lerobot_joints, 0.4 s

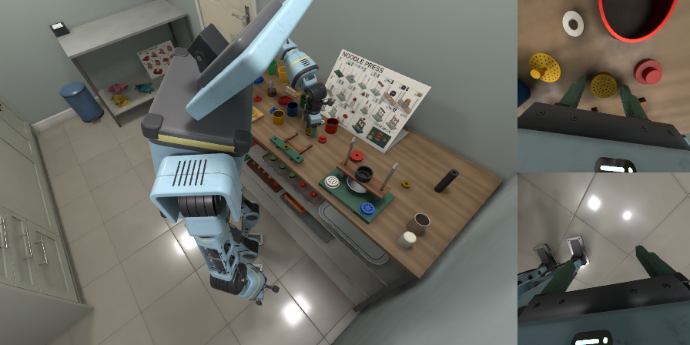R joints 19 23 -73 40 25 -20 52, 118 -301 393, 0 0 -100, -2 -100 0, 110. L joints 114 62 -122 119 -100 66 68, 384 313 879, -1 0 -100, 17 -98 0, 63. Torso joints 475. Base. Camera 221 -555 1716, -8 60 -80, 100 2 -8
{"right_j1.pos": 19.0, "right_j2.pos": 23.1, "right_j3.pos": -72.8, "right_j4.pos": 40.4, "right_j5.pos": 24.5, "right_j6.pos": -20.3, "right_j7.pos": 51.8, "right_grip.pos": 100, "left_j1.pos": 113.7, "left_j2.pos": 62.1, "left_j3.pos": -122.3, "left_j4.pos": 119.0, "left_j5.pos": -100.3, "left_j6.pos": 65.5, "left_j7.pos": 68.2, "left_grip.pos": 57, "t1.pos": 475.1, "forward.pos": 0.0, "left.pos": 0.0, "turn_left.pos": 0.0}

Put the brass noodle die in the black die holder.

{"right_j1.pos": 19.0, "right_j2.pos": 23.1, "right_j3.pos": -72.8, "right_j4.pos": 40.3, "right_j5.pos": 24.5, "right_j6.pos": -20.3, "right_j7.pos": 51.8, "right_grip.pos": 100, "left_j1.pos": 113.7, "left_j2.pos": 62.1, "left_j3.pos": -122.3, "left_j4.pos": 119.0, "left_j5.pos": -100.3, "left_j6.pos": 65.5, "left_j7.pos": 68.2, "left_grip.pos": 54, "t1.pos": 475.1, "forward.pos": 0.0, "left.pos": 0.0, "turn_left.pos": 0.0}
